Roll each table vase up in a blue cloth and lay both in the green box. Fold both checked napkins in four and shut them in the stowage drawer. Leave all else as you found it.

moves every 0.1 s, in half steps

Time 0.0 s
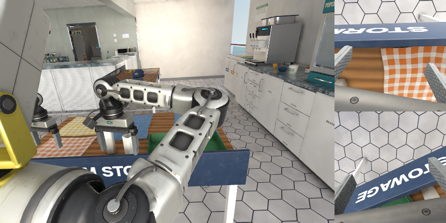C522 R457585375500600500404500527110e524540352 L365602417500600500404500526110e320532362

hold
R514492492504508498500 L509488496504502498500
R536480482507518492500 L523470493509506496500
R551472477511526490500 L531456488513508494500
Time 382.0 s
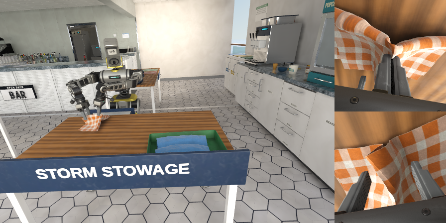C522 R340633564516599499503500600063e292583625 L363627562471596501496500400002e421580619

R507534500 L500510500
R505532499500500500492 L500510500
R503526499 L500508500
R502520501 L500506500
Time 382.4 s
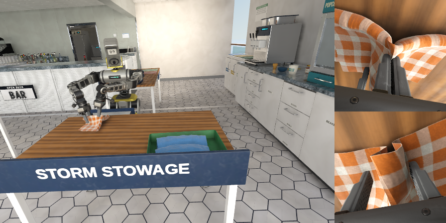C522 R342639563516599499503500600056e294586624 L363629562471596501496500400002e421581619

R501512498500500500492
R501506498
R500502500500500500495
hold
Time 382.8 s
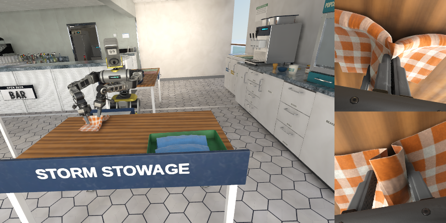C522 R342642563516599499503500600044e294587624 L363629562471596501496500400002e421581619

R500500500500500500492
R500500500
R500500500500500500492
hold
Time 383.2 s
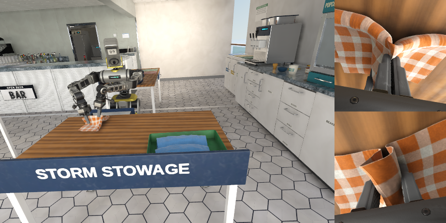C522 R342642563516599499503500600027e294587625 L363629562471596501496500400002e421581619

R500500500500500500494
hold
R500500500500500500492
hold
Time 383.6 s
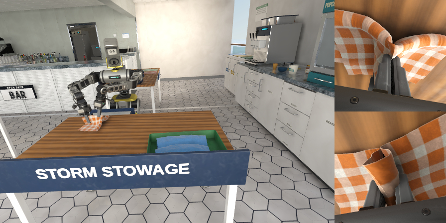C522 R342642563516599499503500600014e294587625 L363629562471596501496500400002e421581619

R500500500500500500497
hold
R500500500500500500496
hold
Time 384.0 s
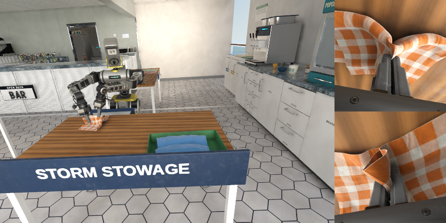C522 R342642563516599499503500600004e294587625 L363629562471596501496500400002e421581619

R500500500500500500497
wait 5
R500500500500500500517
hold
hold
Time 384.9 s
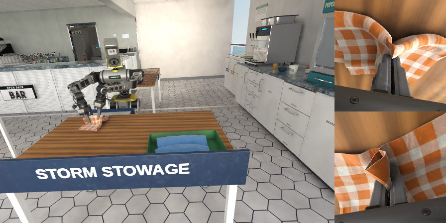C522 R342642563516599499503500600003e294587625 L363629562471596501496500400002e421581619

hold
hold
hold
R497498501500500500516
